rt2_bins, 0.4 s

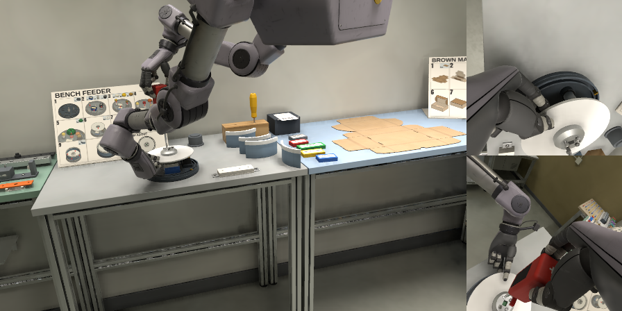R 613 -46 285, -1 -1 -100, 26 97 -2, 36, tips 14 19 124, 22 69 126, 5 69 125, -12 43 55, -28 40 51. L 603 6 66, 26 -96 -12, 3 -12 99, 0, tips 15 -40 125, 21 -54 125, 5 -54 126, -12 -43 55, -28 -40 51. Base. Camera -403 731 503, 63 -70 -34, -75 -66 -6

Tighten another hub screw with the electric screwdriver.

0 128 127 131 128 128 128 201 128 128 128 128 128 128 128 128 128 128 128 128 128 128 128 128 128 128 128 128 128 255 128 128 128 128 128 128 128 128 128 128 128 128 128 128 128 128 128 128
